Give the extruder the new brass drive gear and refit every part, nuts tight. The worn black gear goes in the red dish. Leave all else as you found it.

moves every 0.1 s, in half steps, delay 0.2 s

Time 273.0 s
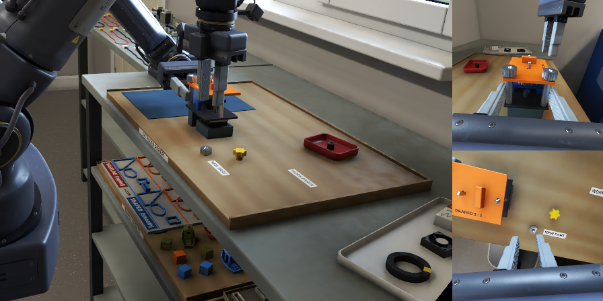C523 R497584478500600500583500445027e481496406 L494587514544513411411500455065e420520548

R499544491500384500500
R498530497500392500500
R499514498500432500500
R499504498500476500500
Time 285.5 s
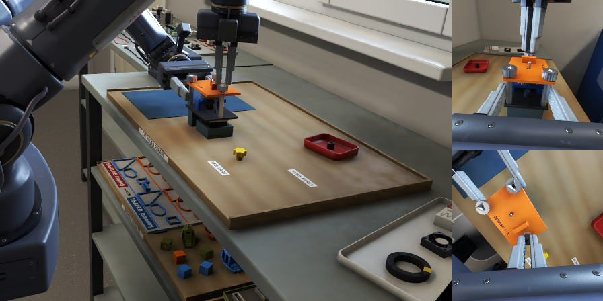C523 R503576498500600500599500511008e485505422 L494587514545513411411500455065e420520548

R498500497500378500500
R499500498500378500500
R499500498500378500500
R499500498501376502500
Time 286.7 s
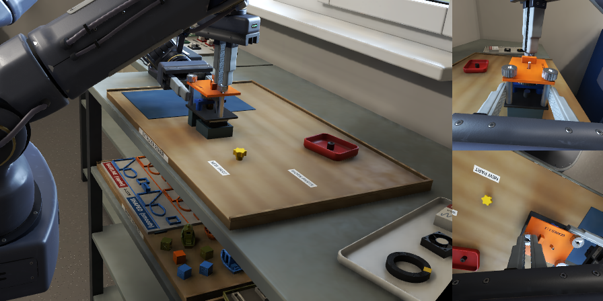C523 R503576498500600500417500556008e496517420 L494587514545513411411500455065e420520548

R499500498
R499512498
R499524498500508500500
R500522497500550500500e503506500
R500522497500594500500e498500501
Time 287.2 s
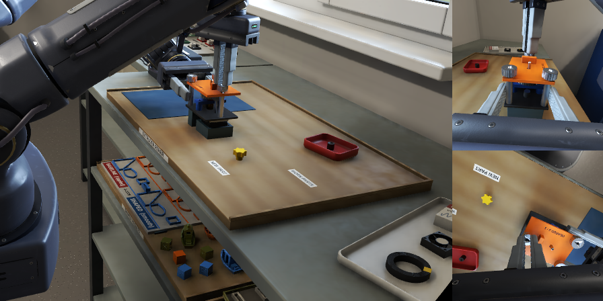C523 R502577498500600500417500556008e496518420 L494587514545513411411500455065e420520548

R499522496500618500500
R499522496498622501500
R498522497498624501500
R498522497500624500500
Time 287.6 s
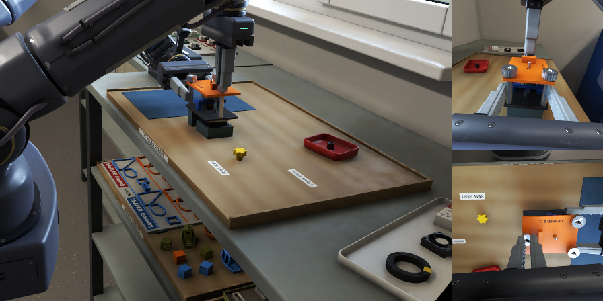C523 R502577498501600501459500591008e495515420 L494587514545513411411500455065e420520548

R498522497500626500500e488488504
R498522497500624503500e489492505
R498522497500622503500e486488508
R499522498500622500500e484486509
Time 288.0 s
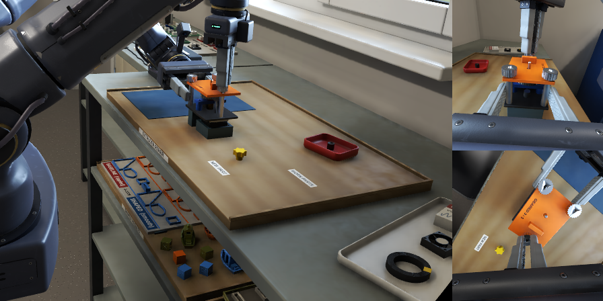C523 R503577498500600500556499583008e490510421 L494587514545513411411500455065e420520548

R497522500500624500500e484488509
R497522500500622500500e485488511
R497522500500622500500
R497522500500622500500
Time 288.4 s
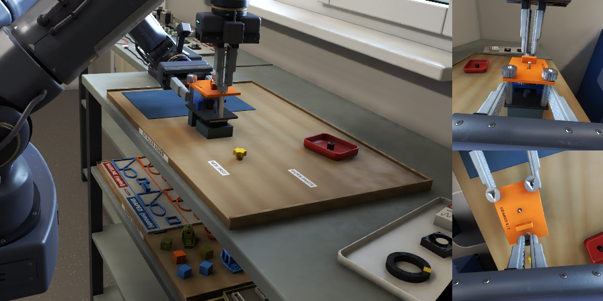C523 R503577498500600500598500518008e487507422 L494587514545513411411500455065e420520548

R497522500500624500500
R500522500500624500500
R500522500500622500500
R500522500500622500500
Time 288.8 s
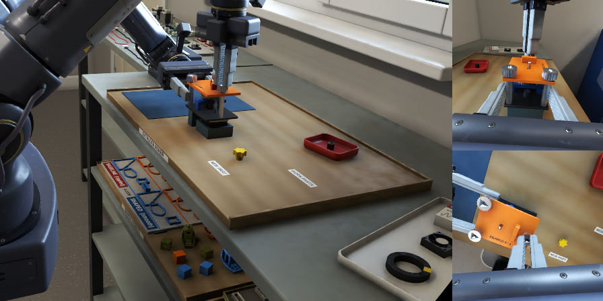C523 R502577498500600500576500435008e482503423 L494587514545513411411500455065e420520548

R500522500500624500500e483494515
R500522500500622500500e483496515
R500522500500624500500e480494517
R502522499500622500500e478494518
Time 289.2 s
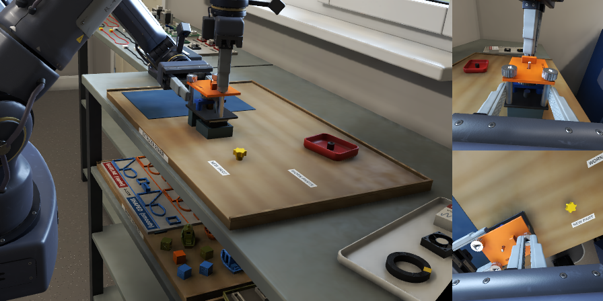C523 R502577498500600500497500400008e477500426 L494587514545513411411500455065e420520548

R502522499500622500500e478496518
R502522499500622500500
R502522499500626500500
R500522497500616500500
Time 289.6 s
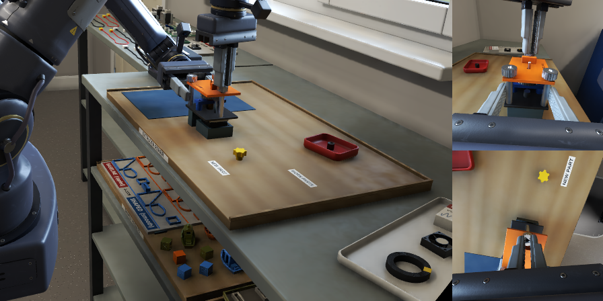C523 R502577498500600500414500449008e470497429 L494587514545513412411500455065e420520548

R500522497500574500500
hold
hold
hold
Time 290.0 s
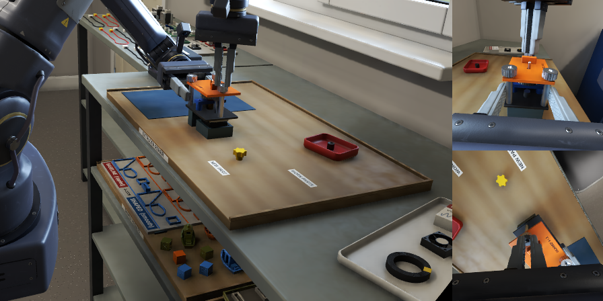C523 R502577498500600501401500513008e466496432 L494587514545513412411500455065e420520548

R500508497498452501500
R500496497500402500500
R500492497500378500500
R499492498502376499500e530508481
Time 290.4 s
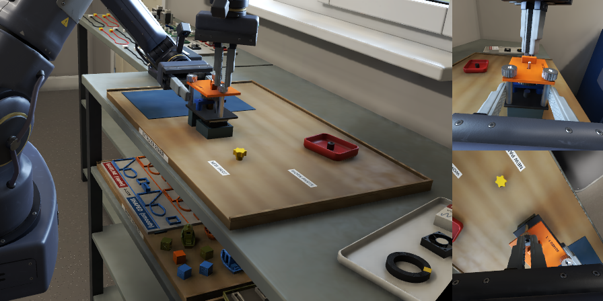C523 R502577498500600500400500501008e467496431 L494587514545513412411500455065e420520548

R499498498500376500500
R499500496500380500500
R498500497500378500500
R499498498500378500500
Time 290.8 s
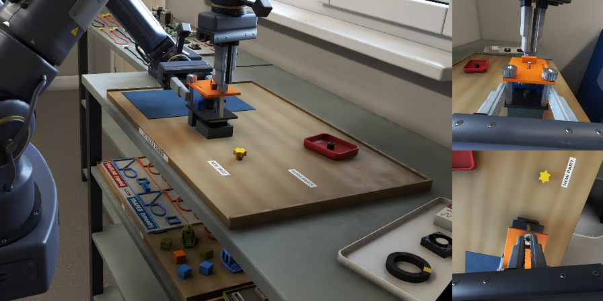C523 R503576498500600500446500416008e474498427 L494587514544513411411500455065e420520548

R499500498500378500500
R499500498500378500500
R498500497500378500500e529518489
R500498497500380500500
